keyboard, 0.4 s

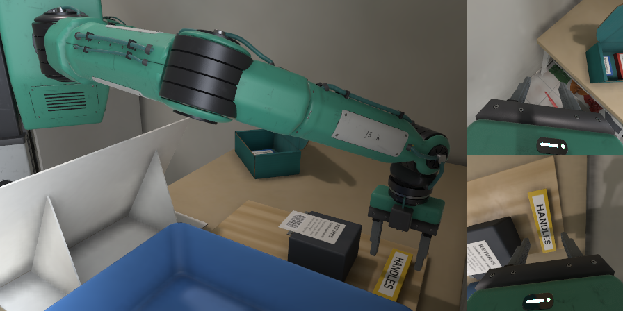R 298 433 582, 0 100 0, 83 0 -56, 66. L -58 345 1483, 57 82 4, 5 1 -100, 60. Base. Camera 511, 0 38 93, 100 0 0

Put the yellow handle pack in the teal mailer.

R> d6 f36 w8 q1
